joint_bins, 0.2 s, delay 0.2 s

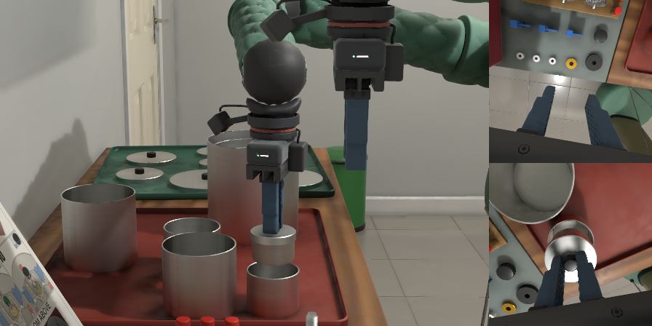R joints 104 -10 -95 89 -77 82 -71, 550 397 132, 0 1 -100, -17 -98 -1, 16. L joints 43 113 -29 121 112 -95 18, 451 636 287, 0 0 -100, 1 -100 0, 38. Torso joints 488. Base. Camera 486 1470 479, 9 -97 -24, -100 -9 0

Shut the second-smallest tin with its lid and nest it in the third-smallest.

124 127 124 128 124 125 129 1 128 128 128 128 128 128 128 88 128 128 128 128
